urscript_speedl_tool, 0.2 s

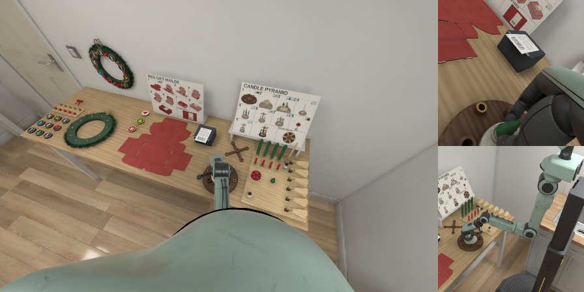R -24 869 470, 0 100 2, -12 -2 99, 8, tips 19 36 148, 21 73 150, 8 53 77, -14 51 68. Base. Camera 936, 0 80 60, 100 0 0

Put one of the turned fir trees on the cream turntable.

speedl(in_tool([0.000, -0.001, 0.014, 0.00, 0.00, 0.00]), a=5)
rq_move(255)
set_thumb([0.000, 0.000, 0.000])
set_index([0.000, 0.000, 0.000])
set_middle([0.000, 0.000, 0.000])
set_ring([0.000, 0.000, 0.000])
set_base([0.000, 0.000, 0.00])
